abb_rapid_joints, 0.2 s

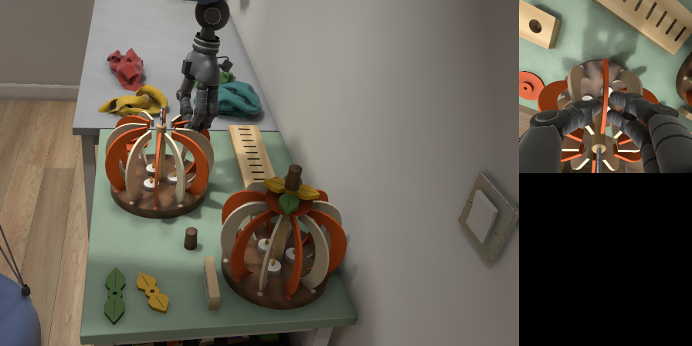R joints 116 14 -128 103 -63 24 -122, 713 -51 181, -13 -12 -98, 43 -90 6, 9, tips 0 -17 175, 15 16 178, -15 14 177. Torso joints 690. Base. Camera 580 -1170 830, 23 79 -57, 97 -19 13
MoveAbsJ [115.9,13.7,-127.9,102.7,-62.8,24.4,-122.1], vmax, fine, tool0;
g_MoveTo 8.8;
Set_thumb [0.0,-16.5,175.4];
Set_index [15.2,15.6,177.8];
Set_middle [-15.2,13.9,177.2];
Set_torso [689.7];
Set_base [0.0,0.0,0.0];

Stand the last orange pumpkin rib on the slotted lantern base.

MoveAbsJ [116.5,14.1,-127.5,103.4,-63.0,24.7,-121.9], vmax, fine, tool0;
g_MoveTo 10.1;
Set_thumb [0.0,-16.3,175.3];
Set_index [15.2,15.0,177.7];
Set_middle [-15.2,17.3,178.3];
